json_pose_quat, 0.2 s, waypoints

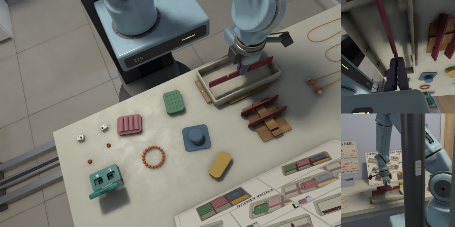R 425 180 843, 0 -6 -100, 100 -1 0, 2. Base. Camera 749 -83 1419, -45 7 -89, 40 91 -13
{"arm": {"position": [0.425, 0.180, 0.843], "rotation": [0.020, 0.709, 0.705, -0.019], "gripper": 0.002}, "base": [0.000, 0.000, 0.000]}

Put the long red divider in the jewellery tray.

{"arm": {"position": [0.423, 0.180, 0.838], "rotation": [0.020, 0.705, 0.709, -0.019], "gripper": 0.000}}
